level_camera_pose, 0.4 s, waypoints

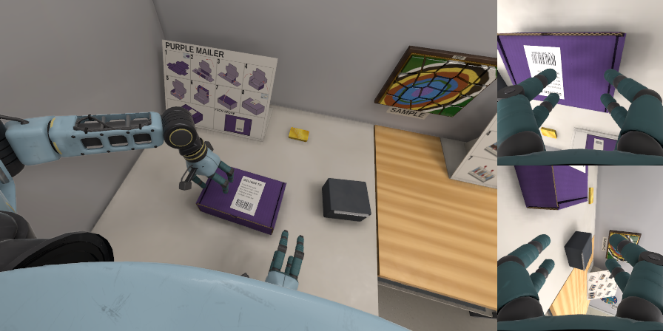R 97 562 99, 31 38 87, 13 -93 35, 72, tips 19 -44 131, 19 44 131, -19 44 131, -19 -44 131. L -92 561 283, 24 97 -9, -91 25 33, 57, tips 18 37 131, 19 -36 131, -19 -37 131, -19 37 131. Base. Head 13 59. Camera 1515, 0 86 52, 100 0 0
R524640275531538587513407535072t500500500i500500500m500500500r500500500 L477640321524597491409525533057t500500500i500500500m500500500r500500500 B500500500 E500500

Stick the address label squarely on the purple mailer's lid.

R524641275531538587513408536072i500501500 L452637334547586483419550529058t500501500m500499500
